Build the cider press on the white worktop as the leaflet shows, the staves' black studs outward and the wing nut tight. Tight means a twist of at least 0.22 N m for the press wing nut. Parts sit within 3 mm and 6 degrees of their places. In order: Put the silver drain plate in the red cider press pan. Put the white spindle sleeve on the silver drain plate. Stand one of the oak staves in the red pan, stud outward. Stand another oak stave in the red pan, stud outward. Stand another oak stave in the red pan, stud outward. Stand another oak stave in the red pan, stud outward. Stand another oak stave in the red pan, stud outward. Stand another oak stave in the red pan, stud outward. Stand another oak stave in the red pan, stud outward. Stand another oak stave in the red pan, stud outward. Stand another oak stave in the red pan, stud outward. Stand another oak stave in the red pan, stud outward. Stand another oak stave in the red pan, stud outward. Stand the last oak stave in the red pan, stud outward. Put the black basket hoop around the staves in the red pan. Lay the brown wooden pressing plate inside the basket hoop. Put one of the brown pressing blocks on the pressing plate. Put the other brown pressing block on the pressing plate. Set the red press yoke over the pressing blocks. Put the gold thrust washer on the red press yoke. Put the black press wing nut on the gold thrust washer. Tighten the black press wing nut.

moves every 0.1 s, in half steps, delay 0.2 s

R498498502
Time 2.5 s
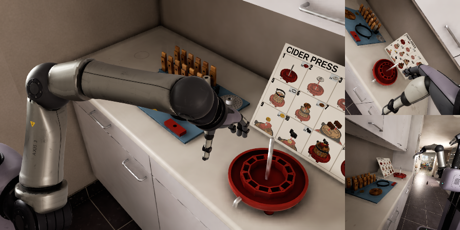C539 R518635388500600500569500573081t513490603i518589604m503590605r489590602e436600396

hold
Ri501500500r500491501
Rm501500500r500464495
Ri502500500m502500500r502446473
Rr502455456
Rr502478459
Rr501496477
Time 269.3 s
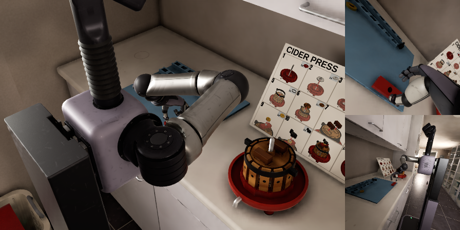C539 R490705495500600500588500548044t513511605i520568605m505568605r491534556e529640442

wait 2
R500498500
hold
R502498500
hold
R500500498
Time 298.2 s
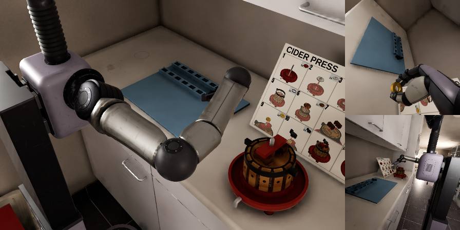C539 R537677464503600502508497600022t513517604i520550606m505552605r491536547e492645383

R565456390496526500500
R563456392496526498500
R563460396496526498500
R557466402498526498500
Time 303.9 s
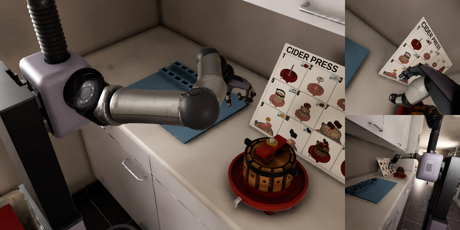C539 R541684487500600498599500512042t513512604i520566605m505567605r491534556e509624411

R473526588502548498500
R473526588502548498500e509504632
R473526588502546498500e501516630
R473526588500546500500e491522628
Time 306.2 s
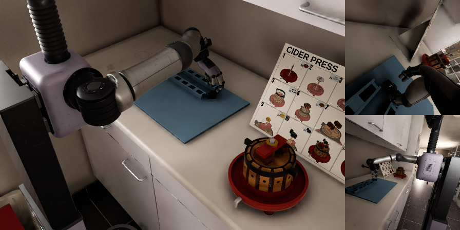C539 R527704538500600500566500425042t513512604i520566605m505567605r491534556e496640485

R494512498502502500500
R494528496t500504500i500496500m500496500
R494540496t500505500i500495500m500495500
R496540498t500505500
R496528500t500504500i500495500m500495500
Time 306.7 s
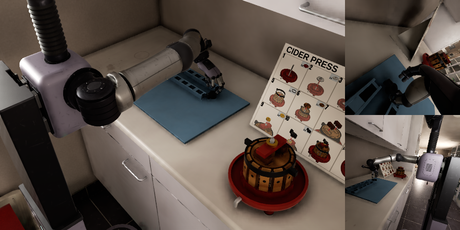C539 R527707538500600500565500424039t513514604i520565605m505565605r491534556e496641485

Rt500504500i500496500m500495500
Rt500504500i500496500
Rt500504500i500496500m500495500
Rt500504500i500496500m500495500
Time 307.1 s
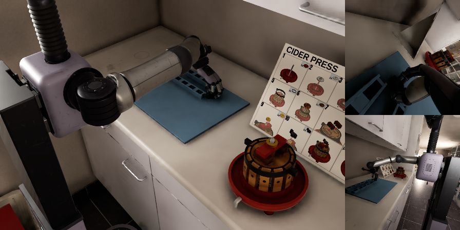C539 R527712538500600500565500424028t513519604i520559605m505559605r491534556e495644486

Rt500499500i500496500
Ri500496500m500495500
Ri500495500m500501500
Ri500495500m500501500
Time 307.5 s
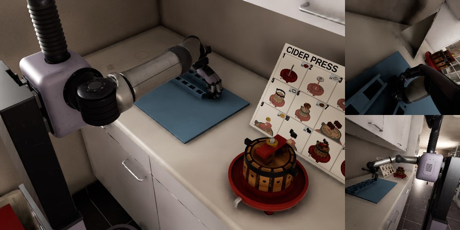C539 R527712538500600500565500424022t513520605i520555605m505554605r491534556e495644486

Rt500502500i500500499m500499500
Rt500510498i499498499m500495498r500500499
R498496498t501511498i499498499m500494498r500500497
R498480494500498500500i499497499
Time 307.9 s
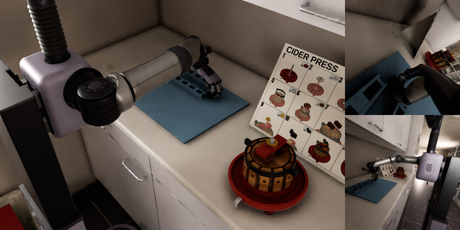C539 R527712538500600500565500424021t513520605i520553605m505553605r491534556e495644486

R502464484500492500500t501510498i499495499e526474474
R508454466500480500500t501511497i499494498m500494498r500500498
R514456446500470500500t501512497r500500498
R518460430500460500500t501514496i499493498m500493497r500500498
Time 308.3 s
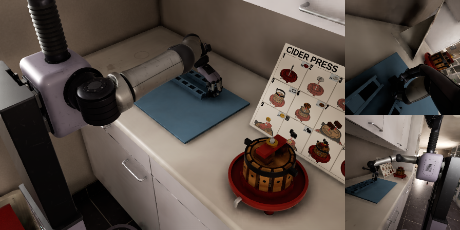C539 R527708535500600500569500428019t513521604i519553605m505553605r491534553e499640481

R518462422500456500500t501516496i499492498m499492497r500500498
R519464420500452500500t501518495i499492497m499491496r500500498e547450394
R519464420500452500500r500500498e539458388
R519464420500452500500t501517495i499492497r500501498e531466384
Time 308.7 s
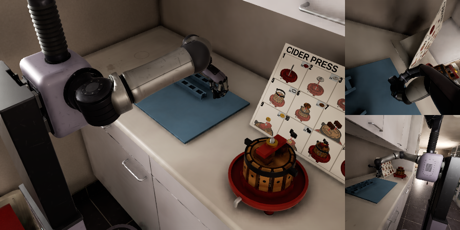C539 R531701523500600501585500448018t513522604i520552605m505553605r491534550e509629464

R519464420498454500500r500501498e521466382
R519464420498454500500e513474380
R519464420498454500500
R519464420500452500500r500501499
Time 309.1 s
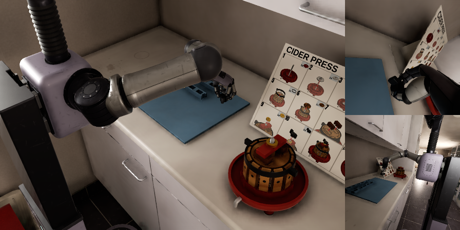C539 R535695508500600500597500475018t513522604i520552605m505553605r491535548e514623443

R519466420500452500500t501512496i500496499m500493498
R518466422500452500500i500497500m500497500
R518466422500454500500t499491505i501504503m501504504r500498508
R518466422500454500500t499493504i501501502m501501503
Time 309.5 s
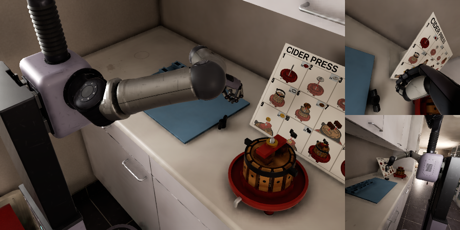C539 R539689494500600501600500504000t514537600i519545603m505543602r491536547e512622420

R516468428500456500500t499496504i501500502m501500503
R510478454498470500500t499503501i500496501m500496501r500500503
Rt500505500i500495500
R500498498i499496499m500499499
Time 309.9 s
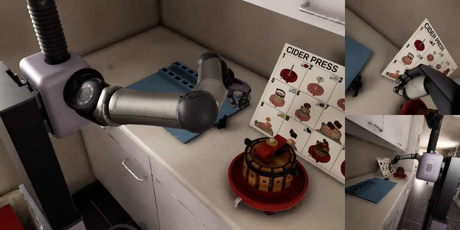C539 R542684481500600501596500530002t513531605i520546606m506544606r491534555e505628400

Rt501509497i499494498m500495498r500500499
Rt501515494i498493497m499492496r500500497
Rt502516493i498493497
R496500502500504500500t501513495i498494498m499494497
